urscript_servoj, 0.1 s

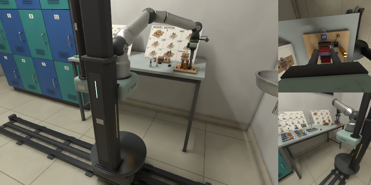R joints 4 62 -64 74 55 76 -157, 545 -373 853, 0 0 -100, -100 0 0, 40. Torso joints 429. Base. Camera -733 -447 1141, 83 33 -44, 38 -92 2
servoj([0.0721, 1.0782, -1.1131, 1.2985, 0.9554, 1.3199, -2.7413])
rq_move(163)
set_torso([0.429])
set_base([0.000, 0.000, 0.0000])

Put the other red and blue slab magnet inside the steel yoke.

servoj([0.0730, 1.0826, -1.1070, 1.3026, 0.9577, 1.3106, -2.7430])
rq_move(255)
